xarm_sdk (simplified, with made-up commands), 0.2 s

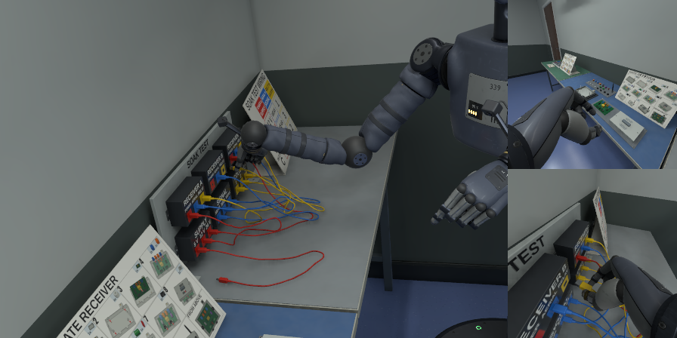R 540 -578 182, 33 -39 -86, -76 -65 0, 2, tips 20 34 124, 16 58 125, 7 45 63, -10 43 56, -22 42 51. L 534 277 384, 41 -52 -75, -89 -40 -21, 11, tips 15 -28 124, 15 -65 126, 6 -43 74, -10 -40 66, -22 -39 59. Base. Camera 1181 953 953, -37 -82 -43, -87 47 -15
right.set_servo_cartesian([540.0, -577.7, 181.7, -179.8, -30.5, -49.9])
right.set_gripper_position(19)
right.move_thumb(20.3, 34.2, 123.9)
right.move_index(15.8, 57.7, 125.0)
right.move_middle(6.9, 45.0, 62.6)
right.move_ring(-10.2, 42.8, 56.2)
right.move_little(-21.9, 41.7, 50.7)
left.set_servo_cartesian([533.6, 277.0, 384.4, -164.3, -39.2, -75.7])
left.set_gripper_position(95)
left.move_thumb(14.8, -28.2, 124.2)
left.move_index(15.4, -64.7, 125.7)
left.move_middle(6.2, -43.3, 74.0)
left.move_ring(-9.6, -39.8, 65.7)
left.move_little(-21.7, -39.4, 59.4)
base.move(0.0, 0.0, 0.0)

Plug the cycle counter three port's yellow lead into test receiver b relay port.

right.set_servo_cartesian([544.1, -582.5, 179.5, -180.0, -30.0, -51.3])
right.set_gripper_position(0)
right.move_thumb(19.3, 56.2, 114.9)
right.move_index(19.6, 35.3, 114.5)
right.move_middle(6.9, 45.2, 63.3)
right.move_ring(-10.5, 42.3, 55.8)
right.move_little(-21.5, 41.7, 50.7)
left.set_servo_cartesian([533.4, 276.9, 384.5, -164.3, -39.2, -75.7])
left.set_gripper_position(96)
left.move_thumb(15.1, -27.8, 124.2)
left.move_index(15.2, -64.5, 125.6)
left.move_middle(6.1, -43.4, 74.2)
left.move_little(-21.5, -39.4, 59.4)
base.move(0.0, -0.1, 0.0)
